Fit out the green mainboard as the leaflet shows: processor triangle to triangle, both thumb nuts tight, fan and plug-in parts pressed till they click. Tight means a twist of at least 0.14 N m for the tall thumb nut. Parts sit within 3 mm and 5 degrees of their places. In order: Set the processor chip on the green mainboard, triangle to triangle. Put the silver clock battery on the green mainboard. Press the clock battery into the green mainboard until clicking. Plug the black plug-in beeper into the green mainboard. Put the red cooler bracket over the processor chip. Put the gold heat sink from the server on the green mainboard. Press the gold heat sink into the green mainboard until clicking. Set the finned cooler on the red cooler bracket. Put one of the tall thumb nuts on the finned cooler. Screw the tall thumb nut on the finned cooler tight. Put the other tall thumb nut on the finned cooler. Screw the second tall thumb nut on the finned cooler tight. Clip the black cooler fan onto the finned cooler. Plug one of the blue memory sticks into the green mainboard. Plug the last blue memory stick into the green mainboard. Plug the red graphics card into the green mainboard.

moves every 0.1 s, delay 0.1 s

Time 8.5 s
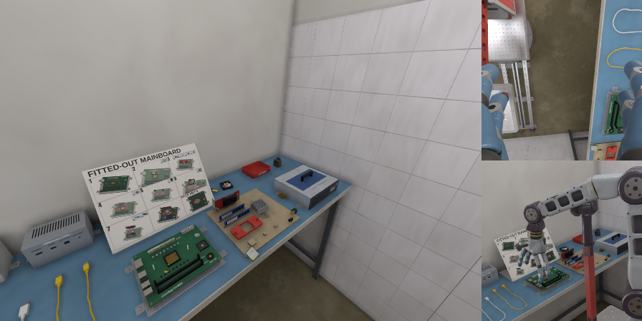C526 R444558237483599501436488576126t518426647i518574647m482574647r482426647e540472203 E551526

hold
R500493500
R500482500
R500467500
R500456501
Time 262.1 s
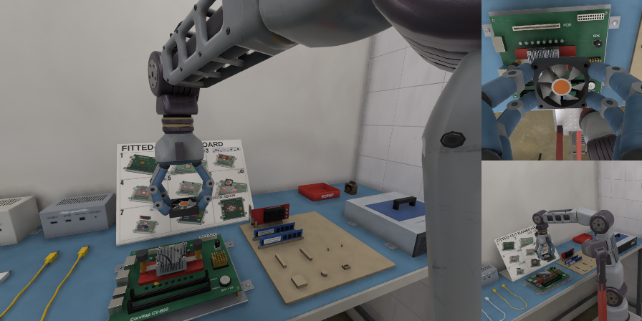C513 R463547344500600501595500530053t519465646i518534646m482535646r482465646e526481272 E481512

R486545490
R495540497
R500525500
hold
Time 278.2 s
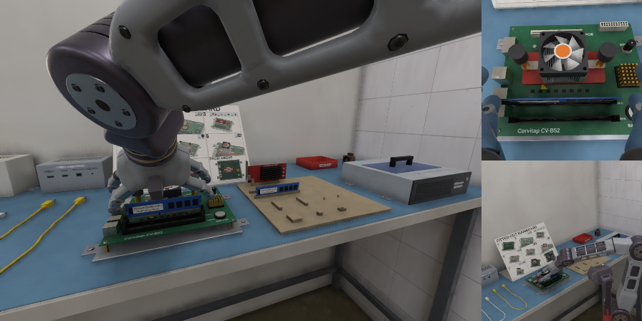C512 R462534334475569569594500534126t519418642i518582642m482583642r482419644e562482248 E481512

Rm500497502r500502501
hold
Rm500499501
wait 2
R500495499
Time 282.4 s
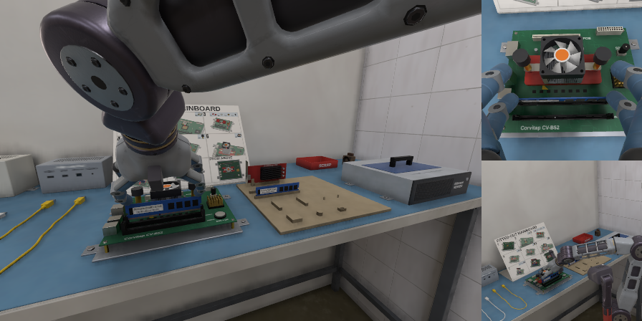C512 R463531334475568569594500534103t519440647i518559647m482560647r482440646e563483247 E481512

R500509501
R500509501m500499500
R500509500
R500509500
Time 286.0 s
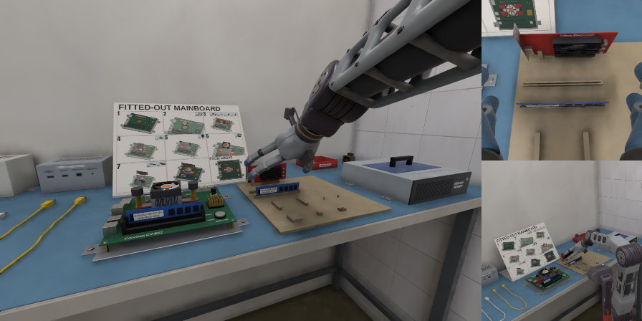C512 R524533375475567570594500533126t519418642i518582642m482582642r482418642e539482236 E481512

R500525500
R500518500
R500510500
hold
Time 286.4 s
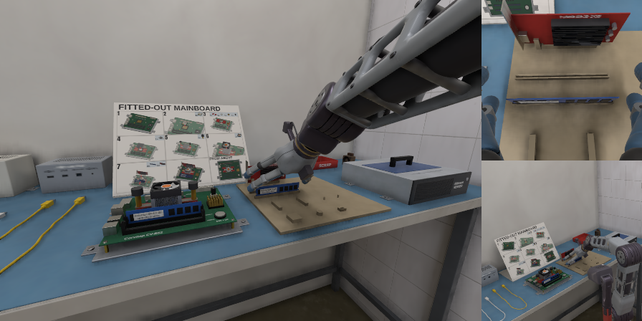C512 R524541375476567570594499533126t519418642i518582642m482582642r482418642e539482237 E481512

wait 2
Rm500486505r500511504
Rr500512504
Rm500487504r500512504
Rm500488502r500510502
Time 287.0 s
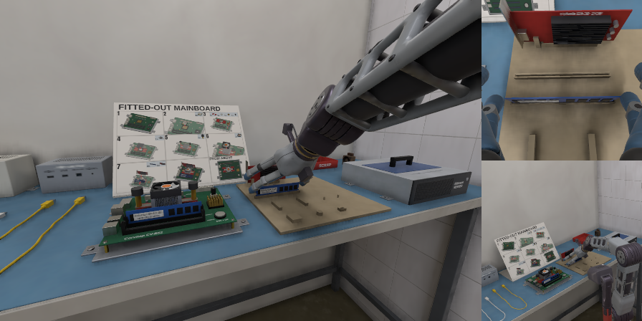C512 R524541375476567570594499533126t519418642i518582642m482573645r482427645e539482237 E481512

Rm500485503r500512502
Rr500513503
hold
Rm500486504
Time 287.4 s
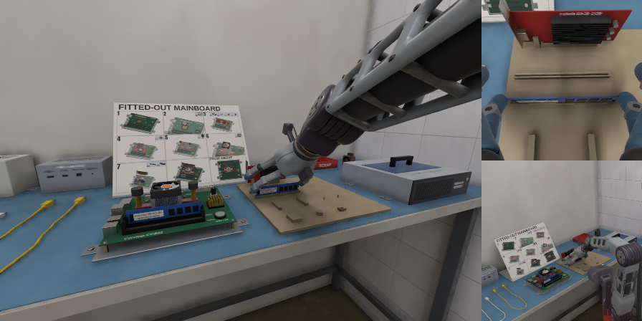C512 R524541375476567570594499533126t519418642i518582642m482572645r482428645e539482237 E481512

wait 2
R500492500
R499484499
R493474494499500500500
R485470488498501499500
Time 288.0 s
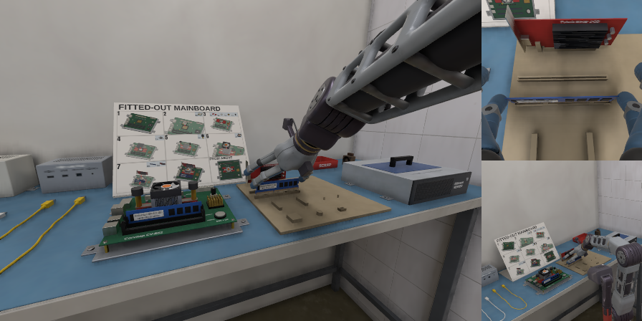C512 R523535374476567570594500533126t519418642i518582642m482572645r482427645e540482236 E481512

R472472479498501499500
R462479471498501499500
R456486466498500499500
R455490466
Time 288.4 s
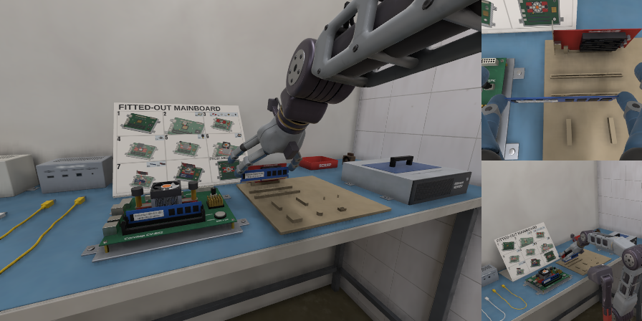C512 R509526363478570568595498532126t519418642i518582642m482572645r482427645e547484228 E481512

R454493466499500500500
R454492465499500500500
R454493465
R454493465500500501500
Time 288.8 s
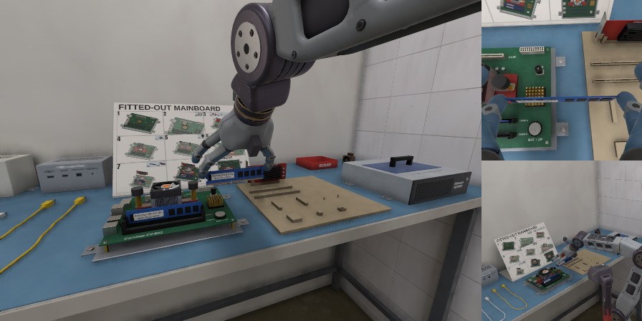C512 R491523349479571568595498532126t519418642i518582642m482572645r482427645e561486230 E481512

R454494466501500502500
R453496466501499503500
R454500466502499503500
R457506467502499503500
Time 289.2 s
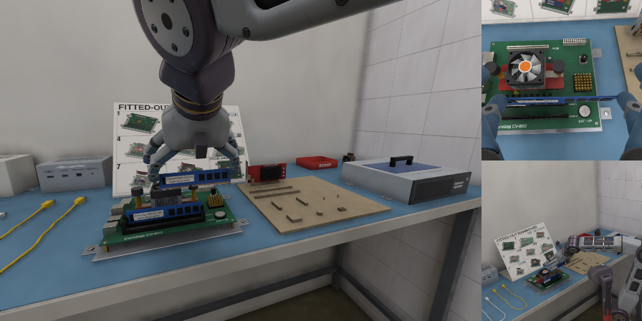C512 R472521335477568569595499532126t519418642i518582642m482572645r482427645e568485242 E481512

R470518478
R485526490500499501500
R496521498
hold
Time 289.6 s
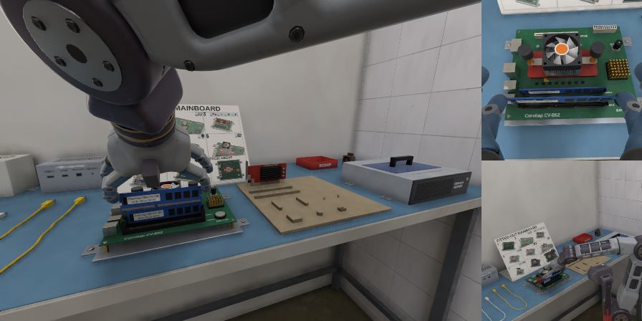C512 R464529329476567570594500533126t519418642i518582642m482572645r482427645e567484247 E481512

hold
hold
hold
R501501501
R501503501
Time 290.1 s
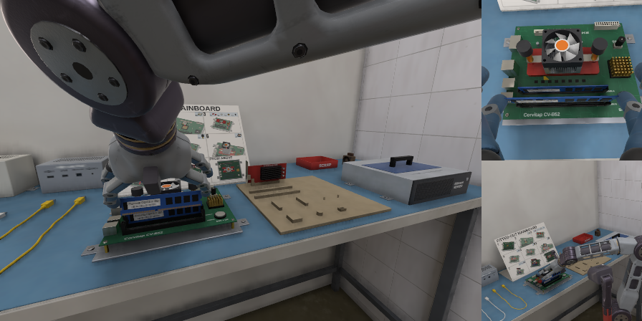C512 R464529329475567570594500533126t519418642i518582642m482572645r482427645e567484247 E481512

R501505501
R500506500
R500506500
R500506500
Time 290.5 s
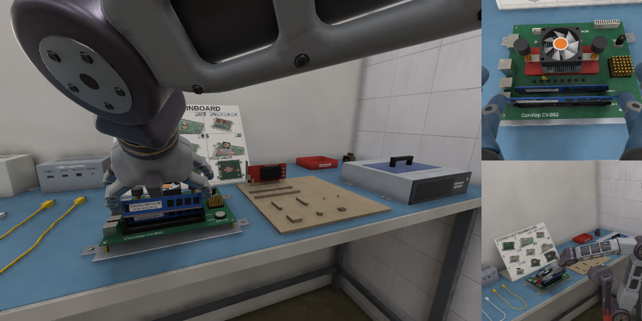C512 R465531329475567570594500533126t519418642i518582642m482572645r482427645e567484247 E481512

R500506500
R500506500
R500506500
R500505500
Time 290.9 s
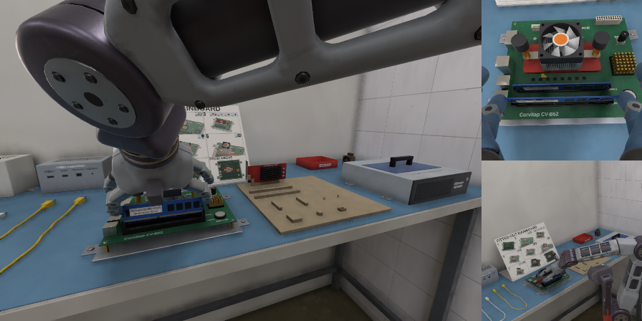C512 R465533329475567570594501533126t519418642i518582642m482572645r482427645e567484247 E481512

R500503500
hold
hold
Rm500506498r500493498
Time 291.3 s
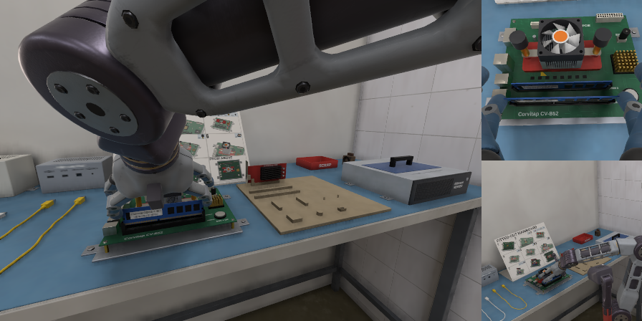C512 R465534329475567570594500533126t519418642i518582642m482572645r482427645e567484247 E481512

Rm500509497r500491497
Rm500510496r500489496
Rm500506498r500494498
R500500500m500501501r500500501
Rm500498503r500504503
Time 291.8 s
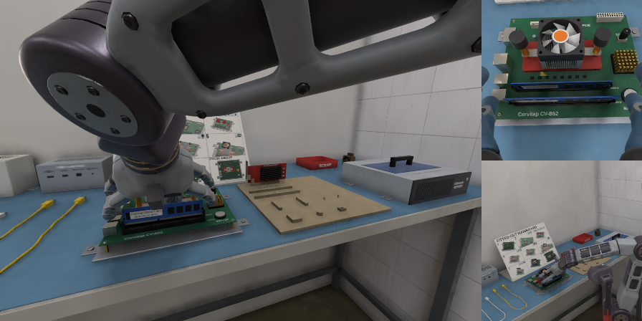C512 R465534329475567570594500533126t519418642i518582642m482581642r482417641e567484247 E481512

Rm500497503
Rr500503502
Rm500498501
hold
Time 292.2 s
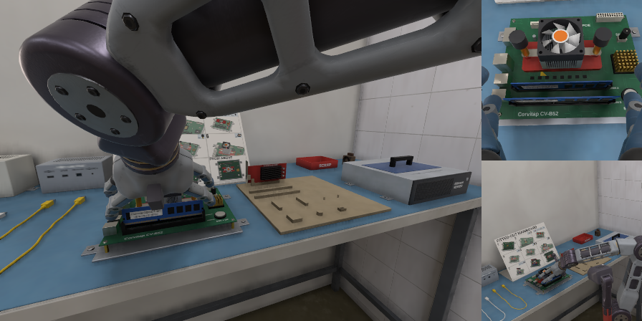C512 R465534329475567570594500533126t519418642i518582642m482578645r482421645e567484247 E481512

hold
R500495500
R500489499
R500486499
R500487499
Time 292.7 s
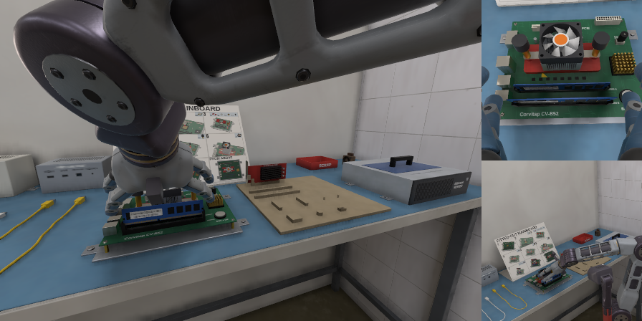C512 R465531329475567570594500533126t519418642i518582642m482578645r482422645e567484247 E481512

R500492499
hold
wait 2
Rt500503503i500497502m500493502r500506502
Rt500507505i500494504m500490502r500510502
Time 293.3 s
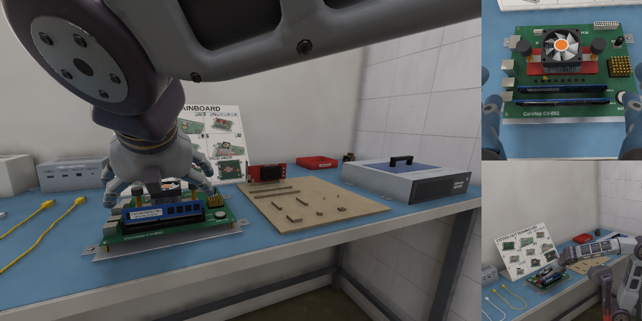C512 R465529328475567570594500533126t519418642i518582642m482578645r482422645e568484247 E481512

Rt500510504i500490504m500487501r500513501
Rt500511502i500489503m500489500r500511500
Rt500510501i500489502m500496500r500505500
Ri500491501m500496500r500504500
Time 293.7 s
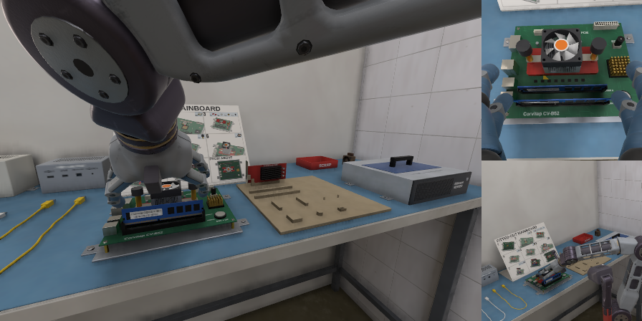C512 R465529328475567570594500533125t519430647i518571646m482563647r482436646e568484247 E481512

Rt500505500r500503500
Rt500504500i500495500m500497500r500503500
Rt500502500i500496500
Rt500503500i500496500
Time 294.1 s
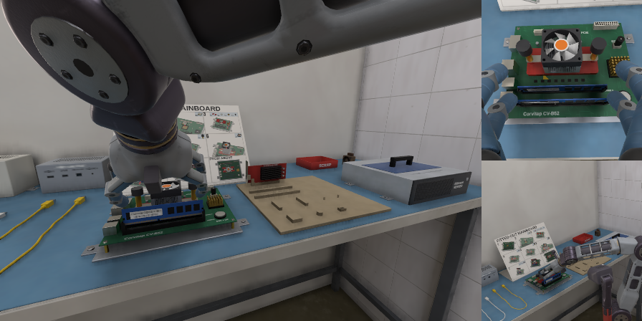C512 R465529328475567570594500533109t519437647i518563647m482561647r482439646e568484247 E481512

Rt500501500m500496501r500504501
Rt500509501i500485501m500484501r500517501
Rt500501500i500499500m500500499r500501500
Ri500502499m500504499r500496499
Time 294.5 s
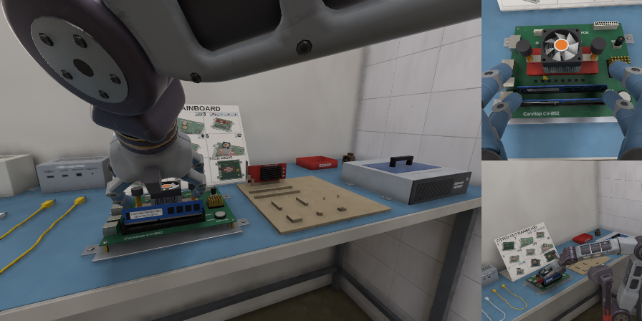C512 R465529328475567570594500533094t519443648i518553648m482551647r482449647e568484247 E481512

R500501500t500497499i500507499r500491499
hold
R500501500
hold
R500501500
hold
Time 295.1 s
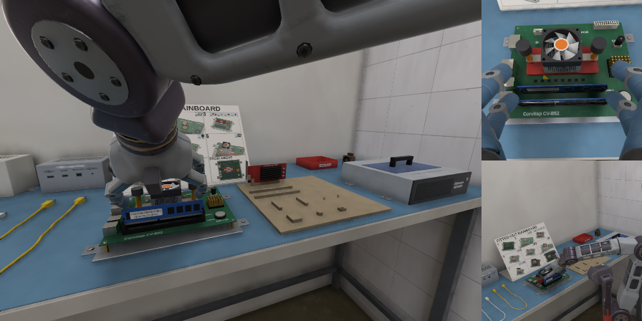C512 R465529328475567570594500533103t519440647i518560647m482560647r482440646e568484247 E481512

R500501500
R500501500
hold
R500501500
R500502500
R500504500
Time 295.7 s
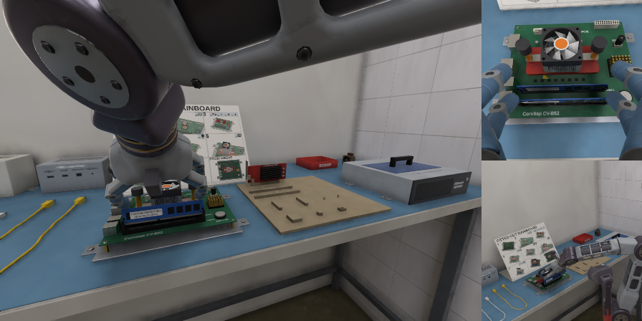C512 R465530328475567570594500533103t519440647i518560647m482560647r482440646e568484247 E481512

R500505500
R500505501
R500506501
R500508501
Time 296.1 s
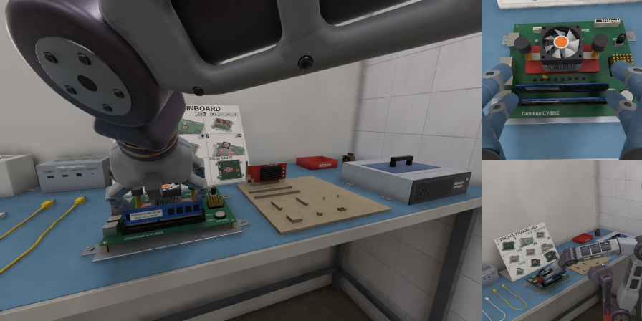C512 R465531329475567570594501533103t519440647i518560647m482559646r482440646e568484247 E481512

R499509501
R499508501
R500508501
R500509500m500501501r500499501
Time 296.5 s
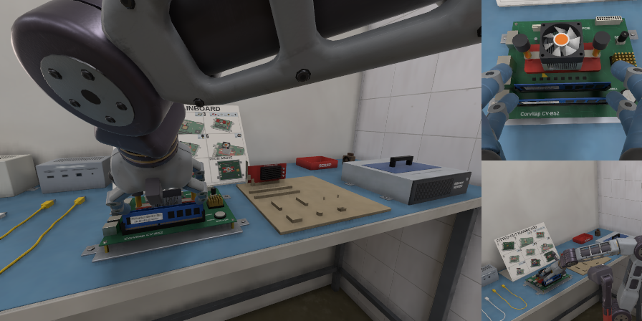C512 R464533329475567570594501533103t519440647i518560647m482560646r482440646e567484247 E481512

R500510501
R500511501
R500511501
R500512501
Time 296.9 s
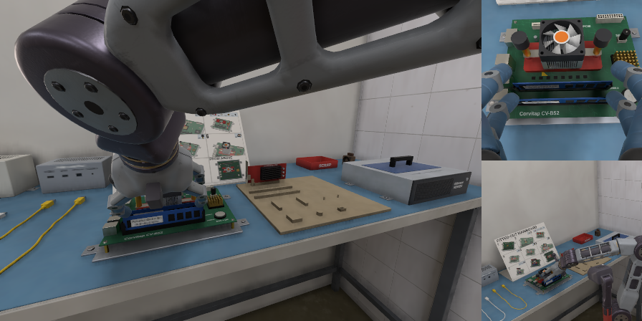C512 R464534329475567570594500533103t519440647i518560647m482560647r482441647e567484247 E481512

R500513501
hold
Rm500501500
Rr500498500
hold
R501510502499500499500t500502500i500498500m500499500r500500499
R504497506499499496500t500505500i500495500m500495500r500504500
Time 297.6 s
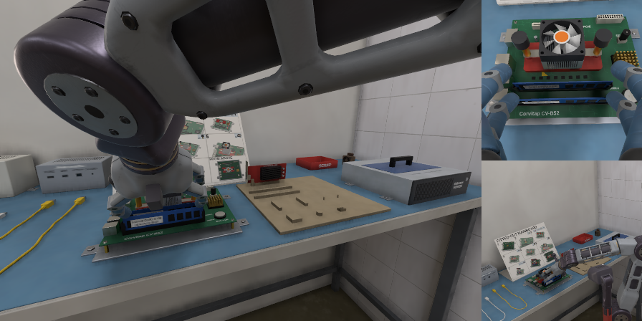C512 R465534327474566570594500534103t519440647i518560647m482560646r482441647e568484246 E481512

R509483512498496491500t500509500i500491500m500492500r500508500
R519476523497491482500t500510500i500489500m500489500r500513501
R528480533495487475500t500508500i500489500m500489500r500512500
R533488540492484471500t500505500i500489500m500488500r500512500
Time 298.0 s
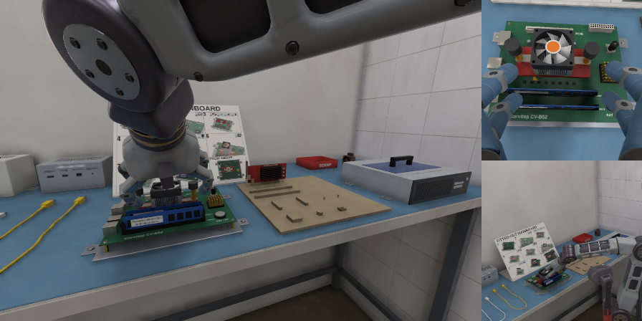C512 R470528335481573566590486541084t519450647i518550647m482551646r482449647e562483245 E481512

R535492542490481471500t500504500i500489500m500488500r500512500
R537493543488479472500t500505500i500488500m500488500r500512500
R538494545487477474500t500507500i500488500m500488500r500512500
R539495546485475477500t500508500i500488500m500488500r500512500
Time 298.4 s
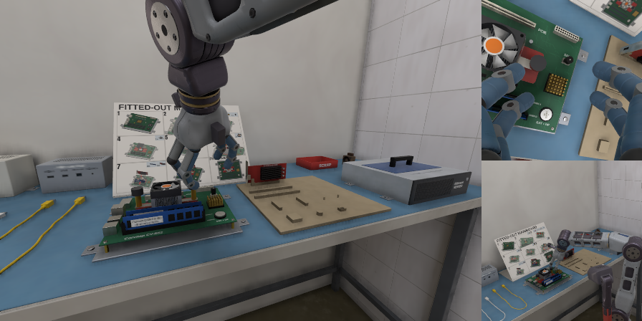C512 R484525352496586551565463566065t519456647i518537647m482537646r482463647e547480249 E481512

R539496547484473480500t500509500i500488500m500488500r500512500
R540495547483472484500t500510500i500495500m500495500r500505500
R540496547483471487500t500510500i500495500m500495500r500505500
R540496547483471490500t500511500i500497500m500497500r500504500
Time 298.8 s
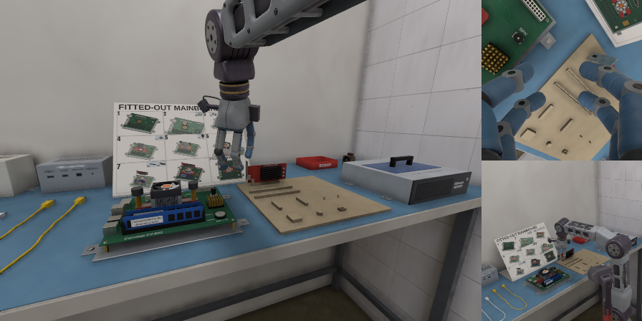C512 R500523370503595531527470592042t519467647i518525647m482526646r482474647e536480268 E481512

R540497547483470493500t500503499i500493499m500494499r500507499
R540499548483469497500t500514496i500477492m500477492r500524492
R538503545484471499500t500502500i500500501m500499500r500501500
R528514534489478500500t500505499i500496499m500495499r500505499
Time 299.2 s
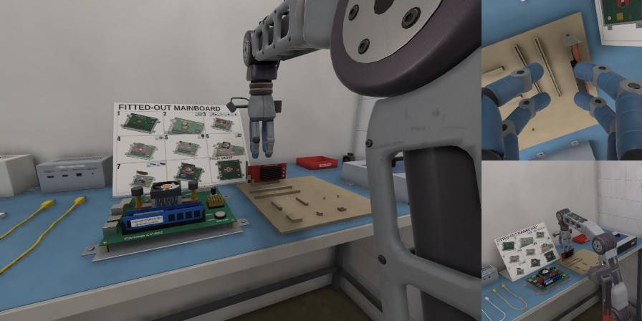C512 R516522389501600509484492598017t519479645i518512643m482513643r482488643e533486297 E481512

R516521519494487501500t500497502i500512504m500511504r500488504
R506516507498494500500i500507501m500507502
hold
R499501500
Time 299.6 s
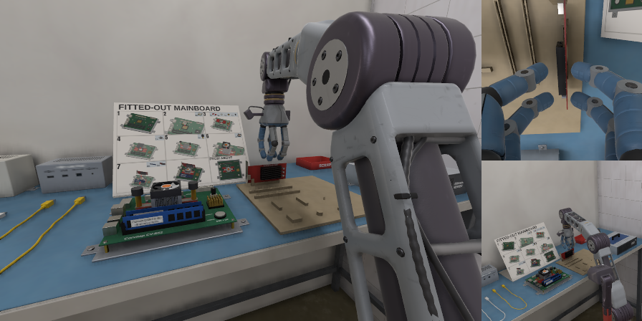C512 R523529396500600500468499595027t519478646i518521646m482520646r482479647e534489304 E481512

Rr500499500
R500500500
R500505500
R500516500
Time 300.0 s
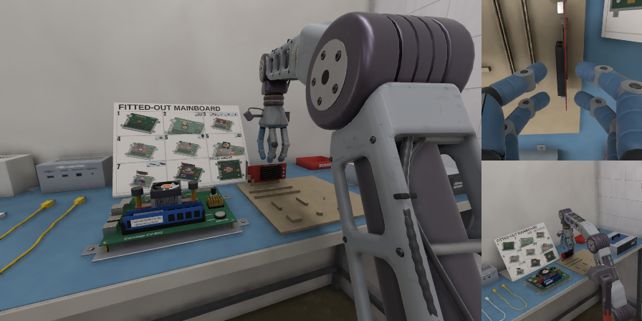C512 R523529396500600501468499595029t519478647i518522646m482522646r482478647e534489304 E481512

R499523500
R499521499
R500514500
hold
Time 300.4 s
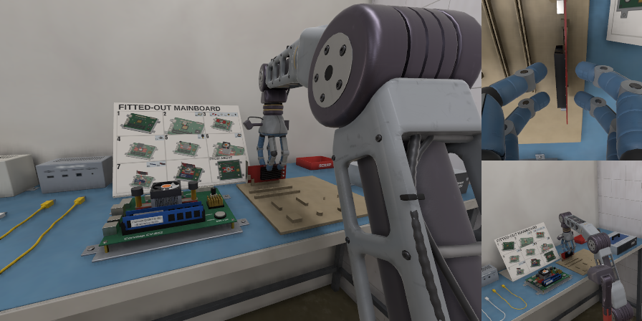C512 R522537396500600501468499595029t519478647i518522646m482522646r482478647e534488302 E481512

hold
hold
hold
Rt500503500i500497500m500497500r500504500
Rt500507500i500494500m500493500r500508500
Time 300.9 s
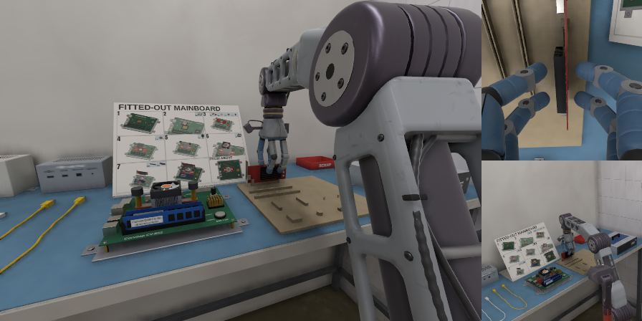C512 R522537396500600501468499595028t519478647i518522646m482522646r482478647e534488302 E481512

Rt500510500i500490500m500490500r500511500
Rt500505500i500490500m500495500r500506500
Rt500505500i500495500m500495500r500505500
Rt500501500i500499500m500499500r500502499
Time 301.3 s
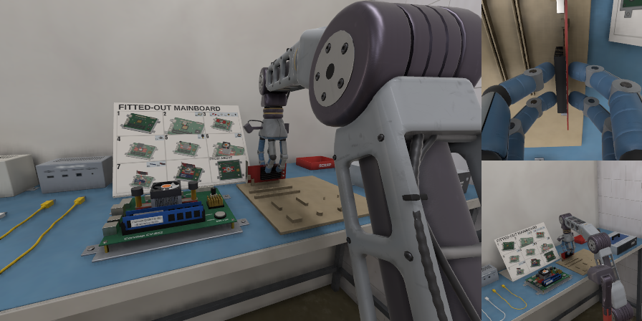C512 R522537396500600501468499595011t519486647i518513647m482514647r482486647e534488302 E481512

Rt500509496i500489495m500487495r500514494
Rt500517492i500477488m500476488r500525487
Rt500520490i500472484m500471484r500529484
Rt500519490i500472484m500471484
Ri500472484m500471484r500528484
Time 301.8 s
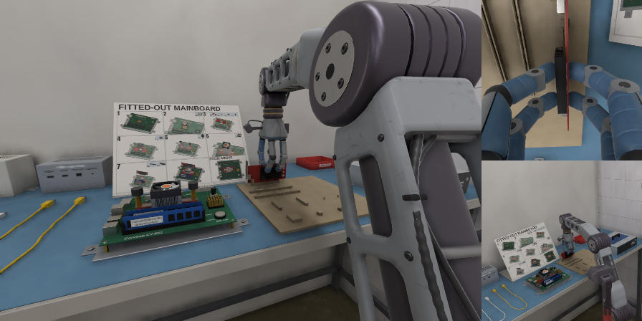C512 R522537396500600501468499595007t519489646i518512646m482512646r482489646e534488302 E481512

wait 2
R500490500t500519490i500471484m500471483r500529484
R499480499
R498470498
R493467496
R477468489
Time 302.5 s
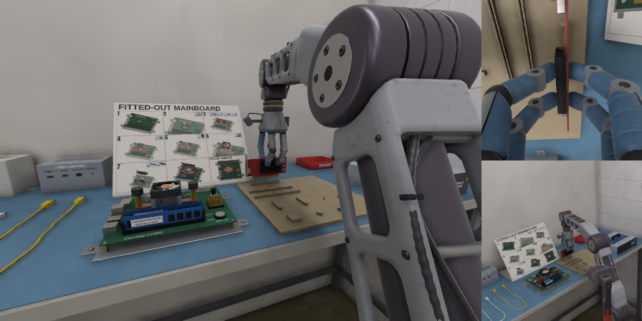C512 R522529395500600501468499595006t519489646i518512646m482512646r482489646e534489303 E481512

R460474480500499500500
R448483474
R445491472
R443497472
